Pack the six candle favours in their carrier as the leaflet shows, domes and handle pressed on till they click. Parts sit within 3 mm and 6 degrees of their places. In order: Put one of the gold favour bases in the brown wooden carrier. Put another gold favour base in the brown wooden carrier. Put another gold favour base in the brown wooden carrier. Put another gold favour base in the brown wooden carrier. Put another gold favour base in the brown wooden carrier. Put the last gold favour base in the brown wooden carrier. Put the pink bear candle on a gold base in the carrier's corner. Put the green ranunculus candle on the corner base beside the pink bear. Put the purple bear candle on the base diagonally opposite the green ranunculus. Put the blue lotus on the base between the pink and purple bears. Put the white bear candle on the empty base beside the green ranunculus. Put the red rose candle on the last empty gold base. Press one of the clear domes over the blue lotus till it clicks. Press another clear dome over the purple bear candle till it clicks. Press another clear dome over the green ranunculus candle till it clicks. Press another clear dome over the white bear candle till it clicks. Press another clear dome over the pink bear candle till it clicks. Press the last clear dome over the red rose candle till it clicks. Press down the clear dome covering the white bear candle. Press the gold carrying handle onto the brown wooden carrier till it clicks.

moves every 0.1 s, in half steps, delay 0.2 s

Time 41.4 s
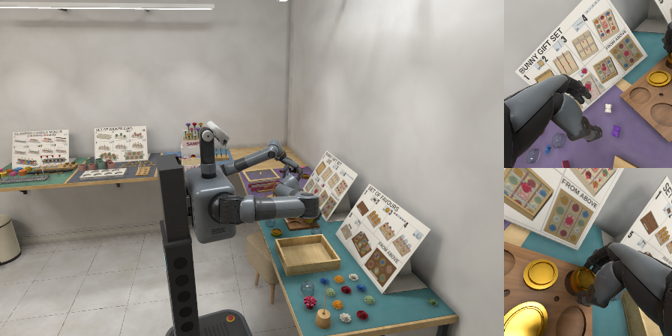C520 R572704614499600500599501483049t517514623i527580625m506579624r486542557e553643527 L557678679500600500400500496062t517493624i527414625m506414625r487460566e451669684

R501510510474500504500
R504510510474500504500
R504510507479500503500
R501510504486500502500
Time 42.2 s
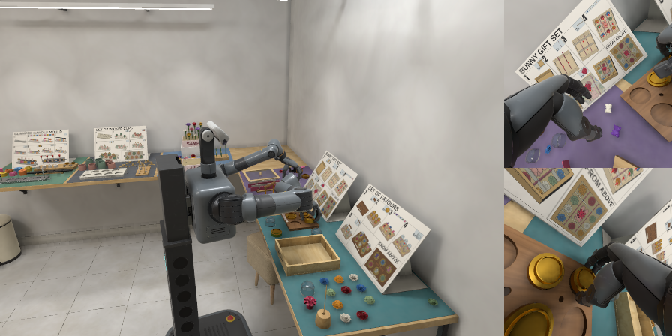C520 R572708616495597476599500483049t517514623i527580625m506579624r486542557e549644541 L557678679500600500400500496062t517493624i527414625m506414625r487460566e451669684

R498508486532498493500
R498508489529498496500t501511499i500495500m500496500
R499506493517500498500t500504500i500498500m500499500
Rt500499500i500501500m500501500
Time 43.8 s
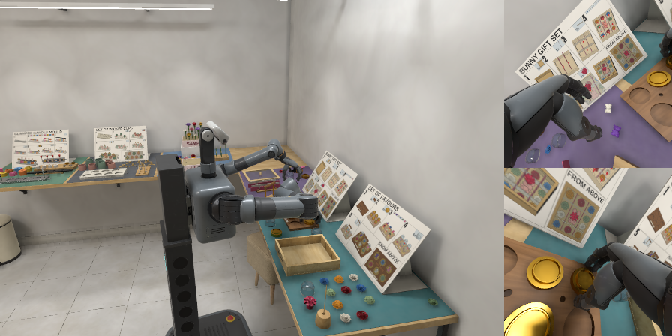C520 R572709616500600500599500483064t517505623i527586625m506586625r487540565e552645529 L557678679500600500400500496062t517493624i527414625m506414625r487460566e451669684

R500500500t500501500
R500488500
R496476498
R479464489499498499500t500501500
R457458479499494499500t500498500i500503500m500503500
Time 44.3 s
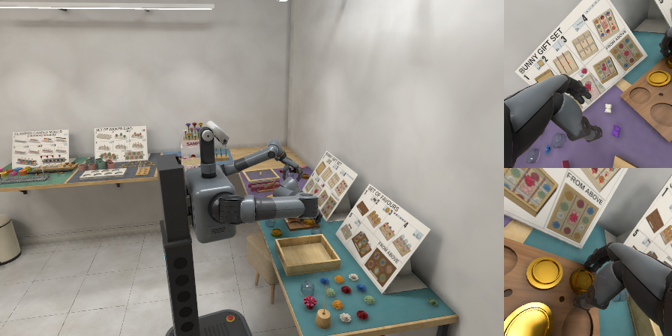C520 R572708615500600500599500483063t517506623i527586625m506586625r487540566e552645529 L557678679500600500400500496062t517493624i527414625m506414625r487460566e451669684

R438468470500492500500e505482469 Le500500500
R424480460500492500500e506486468
R418490456499492501500e503494470
R418494456499492501500e501482475
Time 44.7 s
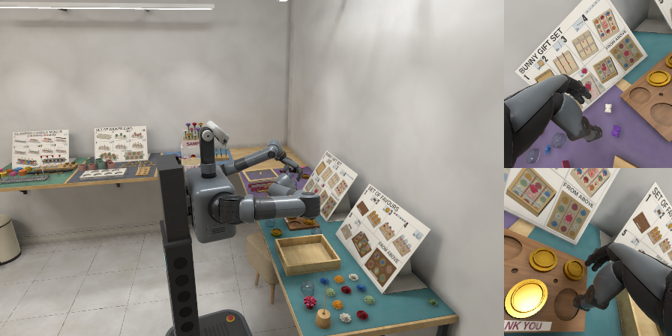C520 R562700610501600500599499488067t517505623i527588625m506588625r487540566e553641524 L557678679500600500400500496062t517493624i527414625m506414625r487460566e451669684

R418498456499492501500e501470483
R418502456499492501500e501482486
R422504460499492501500e502498490
R429510462499492501500e499490501
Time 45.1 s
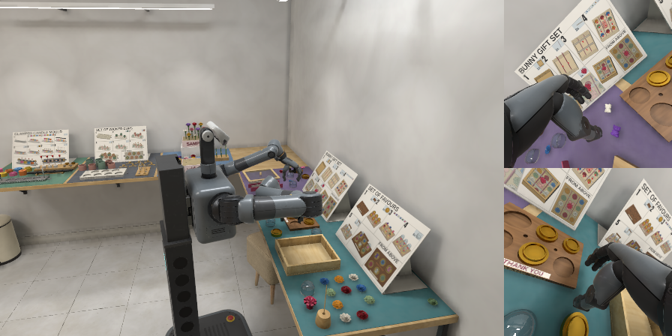C520 R544699600501600500600499494068t517504623i527589625m506589625r487540566e554637518 L557678679500600500400500496062t517493624i527414625m506414625r487460566e451669684

R446512470499494501500e500478503
R463514479499496501500e500482506
R479510489499498501500
hold
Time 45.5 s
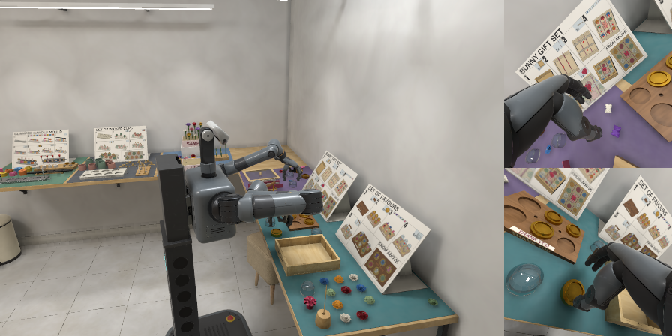C520 R530701593501600500600499499068t517504623i527589625m506589625r487540566e554634518 L557678679500600500400500496062t517493624i527414625m506414625r487460566e451669684

R500502500
hold
hold
hold
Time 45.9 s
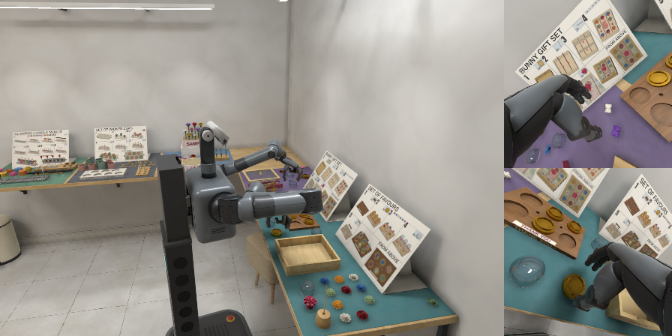C520 R529702592501600500600499500068t517504623i527589625m506589625r487540566e554634518 L557678679500600500400500496062t517493624i527414625m506414625r487460566e451669684

R496506501501500501500
R494516502
R494526502
R496534504
R499536501
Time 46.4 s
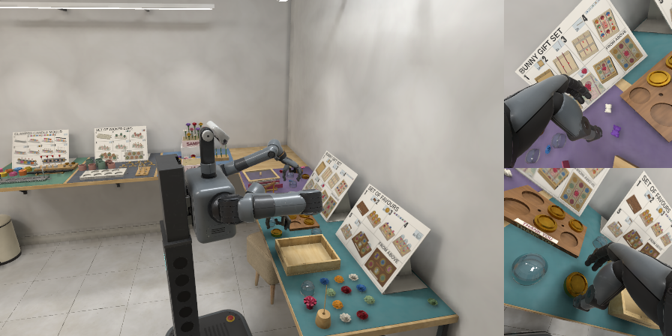C520 R528704592500600500600500500068t517504623i527589625m506589625r487540566e554635519 L557678679500600500400500496062t517493624i527414625m506414625r487460566e451669684

R500530500
R499518499
R499506499
R500500500
